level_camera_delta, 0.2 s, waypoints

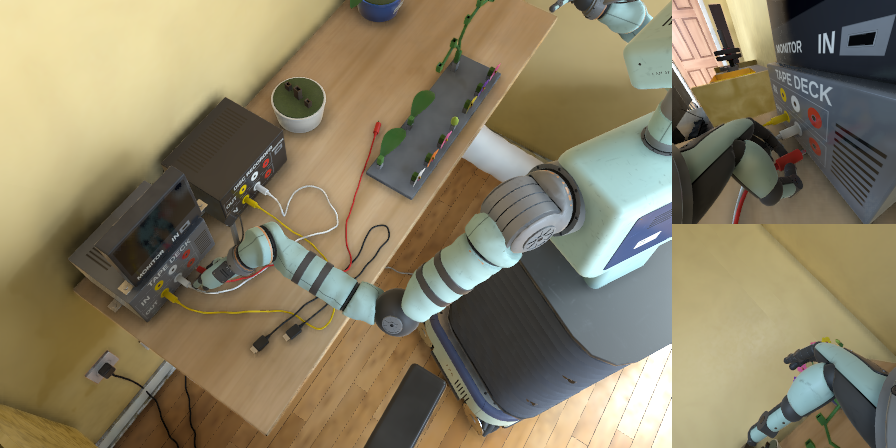R 438 857 991, -92 -12 -37, -35 -19 92, 81, tips 13 -10 103, 18 89 104, 3 90 105. L -287 1156 464, -46 82 35, 61 1 79, 4, tips 16 -26 91, 15 -47 92, 5 -37 53. Base. Camera 1182, 0 89 45, 100 0 0

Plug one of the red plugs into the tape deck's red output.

R500500500500500500500 L495501501501506502496t501496499i501505497m500500500 B500500500
